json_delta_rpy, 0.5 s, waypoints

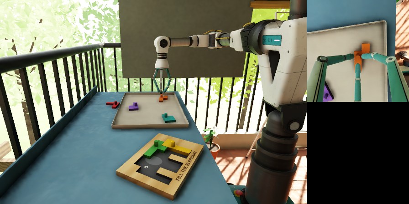R 477 -462 56, 0 0 -100, -83 56 0, 24, tips 0 -19 200, 16 9 199, -16 9 199. Base. Camera 465 691 386, 5 -94 -33, -100 -5 0

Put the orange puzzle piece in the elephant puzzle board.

{"arm": {"position": {"x": -0.2, "y": -0.3, "z": -15.6}, "rotation": {"roll": 0.1, "pitch": 0.0, "yaw": 0.0}, "thumb": {"thumb_x": 0.0, "thumb_y": 0.1, "thumb_z": 0.0}, "index": {"index_x": -0.6, "index_y": -0.1, "index_z": -0.1}, "middle": {"middle_x": 0.4, "middle_y": -0.1, "middle_z": -0.1}}}
